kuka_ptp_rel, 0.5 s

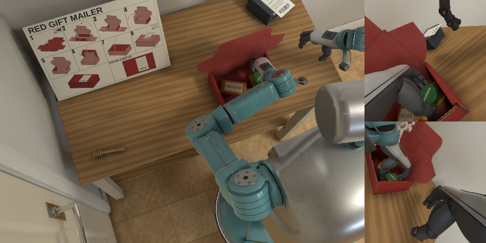R joints 45 72 -59 132 43 -54 40, 417 -240 890, 2 1 -100, 90 43 2, 62, tips 16 8 124, 21 85 126, 4 85 125. L joints 52 5 -79 99 8 -94 77, 427 -60 822, 0 0 -100, -100 7 0, 54, tips 16 -12 125, 21 -81 125, 4 -81 126. Torso joints 300. Base. Camera 41 438 2139, 26 -13 -96, -42 -91 1

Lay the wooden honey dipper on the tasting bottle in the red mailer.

L: PTP_REL {A1 2.53, A2 -1.13, A3 3.84, A4 7.68, A5 2.82, A6 -9.79, A7 -1.75}
L: GRIP(54.0)
